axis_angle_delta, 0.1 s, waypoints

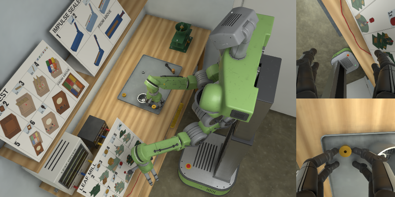R 435 0 19, 0 -1 -100, 100 -10 0, 31, tips 18 -24 147, 18 23 147, -18 23 147, -18 -24 147. L 310 452 147, 0 0 -100, 82 -58 0, 126, tips 18 74 147, 18 -74 147, -18 -74 147, -18 74 147. Base. Camera 40 807 1580, 25 -46 -85, -93 -36 -8

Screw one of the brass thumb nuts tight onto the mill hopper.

right position: 0.0 0.0 0.0; gripper: 2.5; thumb: 0.0 0.5 -0.1; index: 0.0 -0.4 0.0; middle: 0.0 -0.4 0.0; ring: 0.0 0.4 0.0
left position: 0.0 -0.1 0.0
base: 0.0 0.0 0.0
